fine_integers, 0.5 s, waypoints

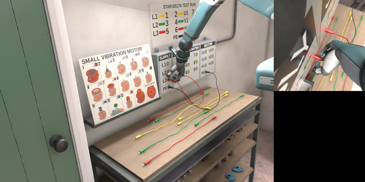R 663 52 1072, 41 58 -70, -4 -76 -65, 14, tips 17 27 107, 17 68 107, 7 43 70. Camera -184 1025 1472, 72 -61 -33, -66 -74 -9
66308,5172,107183,-23902,2387,-4958,1375,1661,2676,10669,1715,6785,10748,660,4316,7018

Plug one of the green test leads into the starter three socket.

61177,3518,108783,-23916,2604,-5021,1351,1668,2694,10709,1662,6716,10723,660,4392,7367
